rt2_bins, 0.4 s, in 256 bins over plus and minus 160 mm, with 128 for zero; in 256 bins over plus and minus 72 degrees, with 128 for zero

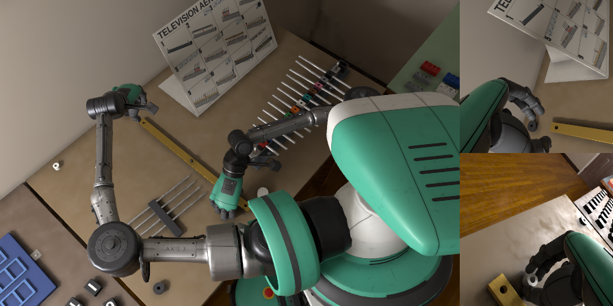R 256 233 817, -3 2 -100, -79 62 4, 12, tips 15 30 125, 24 58 126, 6 56 126, -10 41 66, -21 39 60. L 580 399 944, 7 -4 -100, -91 40 -8, 30, tips 15 -24 125, 23 -69 125, 6 -70 125, -10 -40 66, -21 -39 59. Base. Camera -100 360 1835, 46 -16 -87, -33 -95 0

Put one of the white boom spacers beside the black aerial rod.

0 133 121 145 128 128 128 255 129 139 125 127 123 126 128 128 127 128 128 125 129 128 125 126 176 112 128 128 180 175 128 128 128 128 128 128 128 128 128 128 128 128 128 128 128 128 128 128
